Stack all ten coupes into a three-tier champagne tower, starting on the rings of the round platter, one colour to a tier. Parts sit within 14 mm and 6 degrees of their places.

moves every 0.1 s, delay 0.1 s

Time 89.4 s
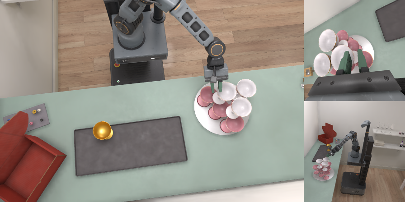C575 R567728326518571432403523498020e494659402

R450501492500510500500
R447507490500512500500
R447510488500513500500
R447511487500514501500
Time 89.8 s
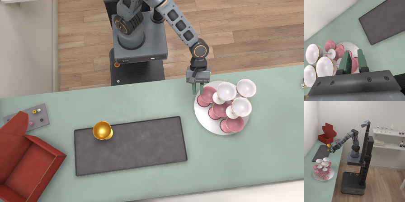C575 R545729323507571430404523514020e484656406

R446512487500515501500
R447512487500515500500
R447512487500515500500
R447512488500516501500
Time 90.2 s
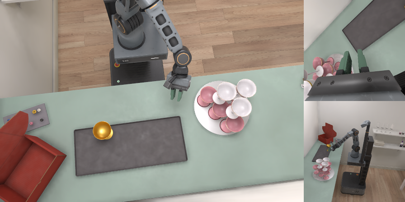C575 R521734317491571430409523535020e479655407

R446512488500516501500
R446512487500516500500
R447512488500516500500
R447511488500517500500
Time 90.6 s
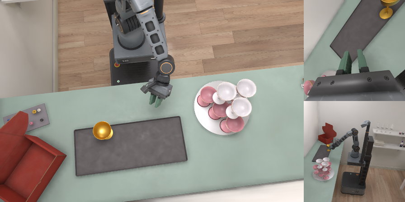C575 R497740312475571434420523556020e476655406

R447512488500517500500
R447512488500516501500
R447512488500516501500
R447512488500516500500
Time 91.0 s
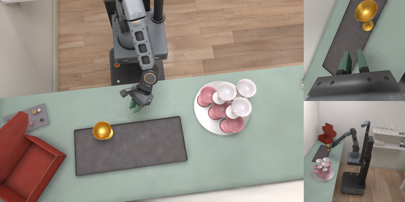C575 R473745307459571443436522574020e474656400

R447512488500515500500
R448511488500515501500
R453510489500513501500
R461509491500511500500
